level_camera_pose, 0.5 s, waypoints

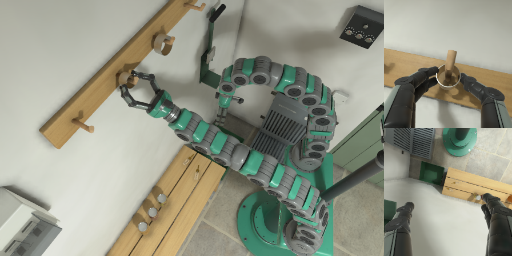R 169 1163 733, 0 100 0, -23 0 -97, 126, tips 0 -75 146, 12 74 147, -12 74 147. L -174 679 527, -74 -60 30, 49 -18 85, 36, tips 0 28 145, 12 -25 147, -12 -26 147. Camera 1864, 1 88 48, 100 -2 0
R542791433500600500477500403126t500500500i500500500m500500500 L456670382426440530549482585036t500500500i500500500m500500500

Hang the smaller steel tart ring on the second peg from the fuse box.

L456671382425441530549482585022t500496499i500503499m500502499
